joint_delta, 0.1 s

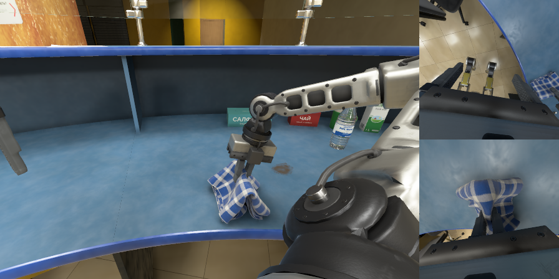R joints 43 122 -59 121 -67 60 -132, 266 -462 71, 16 14 -98, -73 -65 -21, 13. L joints 126 5 -95 75 -55 98 -109, 402 -32 273, 0 0 -100, 0 -100 0, 110. Torso joints 255. Camera 93 -74 407, 52 -72 -46, -81 -58 0

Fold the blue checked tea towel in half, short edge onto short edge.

R578496445475599458415494 L499501500502499499501500
